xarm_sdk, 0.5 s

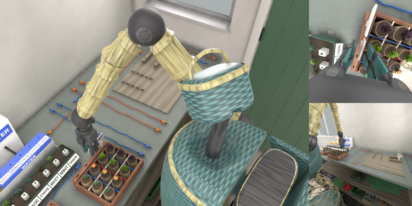R 573 99 927, 0 0 -100, -99 -15 0, 28. Base. Camera -104 493 2060, 41 -53 -75, -78 -62 1
arm.set_servo_cartesian([573.4, 98.5, 926.7, 179.9, -0.1, -81.6])
arm.set_gripper_position(212)
base.move(0.0, 0.0, 0.0)

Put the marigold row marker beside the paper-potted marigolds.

arm.set_servo_cartesian([573.9, 95.0, 953.2, 179.8, -0.1, -81.6])
arm.set_gripper_position(217)
